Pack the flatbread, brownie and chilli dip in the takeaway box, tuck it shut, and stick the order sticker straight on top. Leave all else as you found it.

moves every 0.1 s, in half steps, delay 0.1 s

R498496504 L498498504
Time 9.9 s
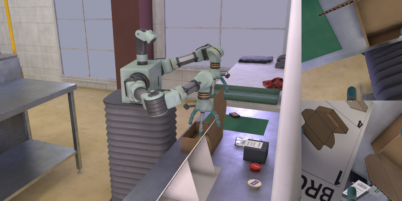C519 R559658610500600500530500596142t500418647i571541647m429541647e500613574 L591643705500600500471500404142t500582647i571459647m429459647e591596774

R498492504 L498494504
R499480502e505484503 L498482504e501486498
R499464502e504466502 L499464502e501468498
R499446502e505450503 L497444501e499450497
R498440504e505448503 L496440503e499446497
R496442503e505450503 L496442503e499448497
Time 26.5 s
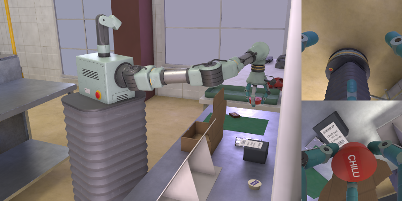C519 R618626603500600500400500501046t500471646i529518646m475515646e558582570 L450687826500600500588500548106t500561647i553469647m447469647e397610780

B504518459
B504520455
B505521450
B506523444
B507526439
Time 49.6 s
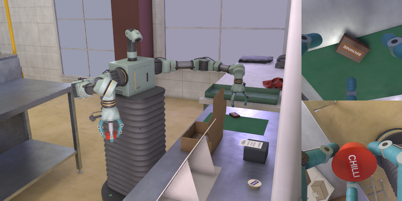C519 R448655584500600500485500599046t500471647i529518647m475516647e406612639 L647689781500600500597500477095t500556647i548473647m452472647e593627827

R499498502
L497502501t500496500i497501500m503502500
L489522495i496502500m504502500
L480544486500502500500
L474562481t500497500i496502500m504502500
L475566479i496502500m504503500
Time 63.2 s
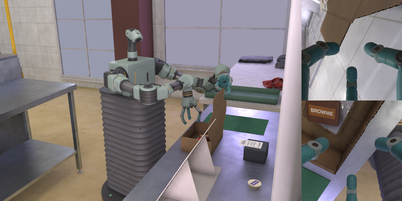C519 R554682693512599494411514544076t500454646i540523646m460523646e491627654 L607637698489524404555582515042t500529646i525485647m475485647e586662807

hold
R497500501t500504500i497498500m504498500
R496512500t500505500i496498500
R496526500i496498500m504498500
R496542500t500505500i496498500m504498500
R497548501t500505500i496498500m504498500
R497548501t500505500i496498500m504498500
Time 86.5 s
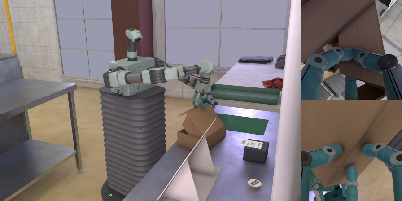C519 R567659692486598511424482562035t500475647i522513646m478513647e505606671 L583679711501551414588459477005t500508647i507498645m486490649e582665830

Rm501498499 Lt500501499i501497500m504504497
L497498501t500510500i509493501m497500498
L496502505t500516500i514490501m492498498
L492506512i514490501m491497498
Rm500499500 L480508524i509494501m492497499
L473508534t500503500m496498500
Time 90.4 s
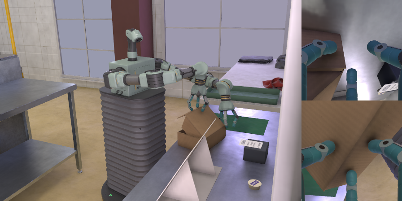C519 R563663694493600505424491565056t500464647i532517647m469518647e501610665 L611693693505594466600498510051t500534647i529483647m471483646e588645781

R483510516480500473500i509506498m500501500 L488508506
R495520506483498479500i495498501m503498501 L493500506
R506530496489500486500i490495502
R516538485496500498500i490495502
R517542484504500506500m502498501
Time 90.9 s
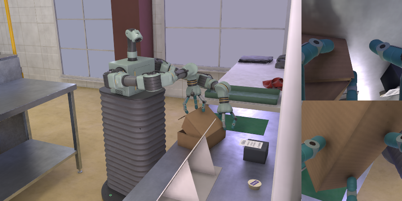C519 R562668696514598489425518563090t500450647i550528646m455526646e497613661 L609697694505594466600498510060t500538647i533481647m467481646e588647782

R510546489500500500500
R499550497490500489500i497498500m503497500
R490550506481500475500t500501500m502497500
R485550508476500471500t500506499i492494499m507494499
R487542509479500474500m507494499 L496496500
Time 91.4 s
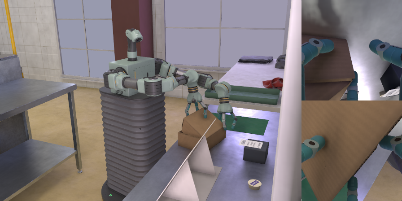C519 R564678694518597484426524563087t500449647i545527646m456527647e498619660 L609697694505594466600498510060t500538647i533481647m466482646e588647782

R490534506483500481500t500507500 Lm502498500
R494518504t500506500i495496500
R495508502496500494500
Rt500505500i497497500 Lm502497501
Rt500504500i499498500m501498500
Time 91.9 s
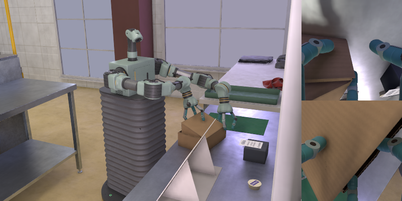C519 R563684695531591473430541559079t500451646i540524646m460525646e497623660 L609697694505594466600498510059t500538647i533481647m467482646e588647782

Rt500503500i501499500m499499500 Lm502497500
R497500501501500503500t500502500 Lt500495500i496502500m505500500
R493500506506500510500t500501500i503500500m497500500 Li495503500m506502500
R487502509513500515500t500498500i505501501m495501501 L497496501t500495500m506502500
R484506510518500522500t500497500i507502500m493502500 L502490501t500495500i495503500m506502499
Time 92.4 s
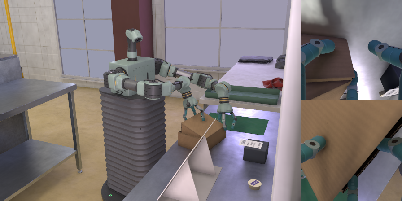C519 R562684696531592474430540559081t500449647i540525646m460526646e497623660 L609697694505594466599498510055t500534647i530482647m468483647e588647782

R487510509522500528500t500498500m494501500 L508480502t500495500i495503500m507502499
R489514508524500529500i504501500 L514458507t500497499i497502499
R490522506524500529500 L521440512500502500500t500491497i488507496m513507496
R491526505518500522500 L515442514498508499500t500483493i480512490m521512490
R494526504511500514500 L506458512496518498500t500498500i497502499m503502499
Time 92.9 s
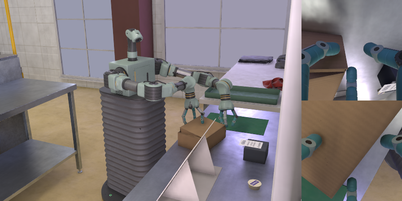C519 R560687698513599489425517564094t500444646i547527646m453527646e498626660 L611691695505594466600498509038t500527646i523487646m476486646e589643782

R495516502506500507500t500502500 L492466507494528495500t500506503i507496503m493496503
Rt500503500 L487466505494536495500
R496492500t500504501 L482462500493540492500
R497478501 L481464498493540492500i503498501
R497450501t500505501e502476501 L478464496493540492500t500501500
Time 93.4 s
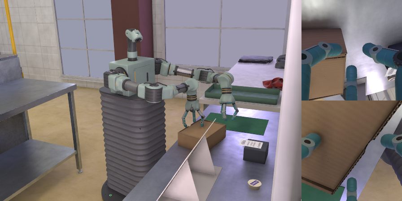C519 R559690698507600493424510564095t500443646i548527647m453527646e498628661 L611683696500592462599495488037t500527647i523487646m477487646e591639786

R497424501t500501500e502460501 L477464498494540495500e500492500
R497416501t500499499 L479468499494536495500e501486498
R496424500 L483474499495528496500e500488496
R497450501 L489482499496516498500
Rt500499500 L494494499498508499500
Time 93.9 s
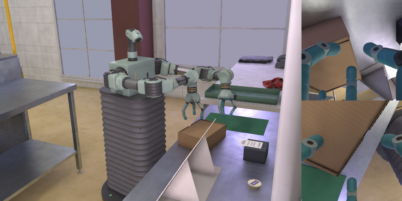C519 R559676698507600494424509564093t500446646i548527647m453527646e498619661 L607676695493590458591489461039t500528647i524486646m476486646e592635787

hold
L497498501
hold
hold
hold
R496498498
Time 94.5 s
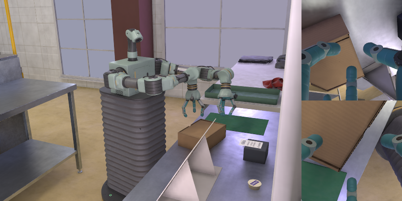C519 R559674698506600494424509564093t500445646i548527647m453527646e498617661 L606675696492590457590488457039t500528647i524486646m476486646e592635787

R495498497 L496496500
hold
hold
hold
B500499501
B501490511
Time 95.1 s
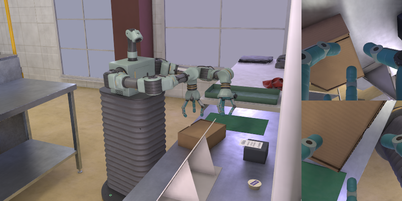C519 R559674698506600494424509564093t500445646i548527647m453527646e498617661 L606675695492590457590488457039t500528647i524486646m476486646e592635787

B502475528
B504462544
B505456550
B504461544
B502475529
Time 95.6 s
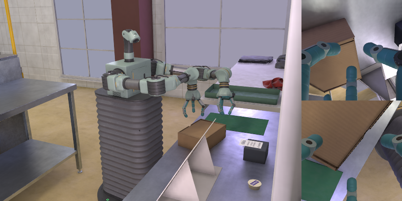C519 R559674698507600495417509556093t500445646i548527647m453527646e502617653 L606675700496590457594488468039t500528647i524486646m476486646e582635789

hold
hold
hold
hold
hold
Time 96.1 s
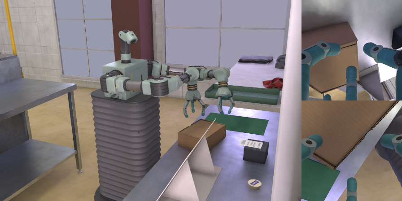C519 R560674699507600495414509551093t500445646i548527647m453527646e505617652 L607675704498590456596488473039t500528647i524486646m476486646e577635792

hold
hold
hold
hold
L498498504
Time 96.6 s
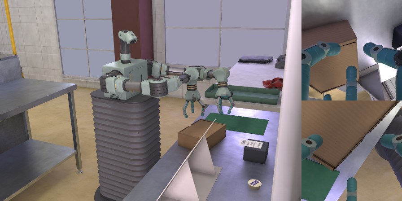C519 R559674697507600495415509551093t500445646i548527647m453527646e505617651 L606675702499590457595488472039t500528647i524486646m476486646e577635791

hold
hold
R505498485495494497500t500507500i493497500m507496500 L492496498499508497500t500492500i494503500m506504500
R516496472489486495500t500512500i489494500m511494500 L489496499497518496500t500488500i490506500m510506500
R530496455483478490500t500512500 L485496499496528494500t500488500i490506500m510506500
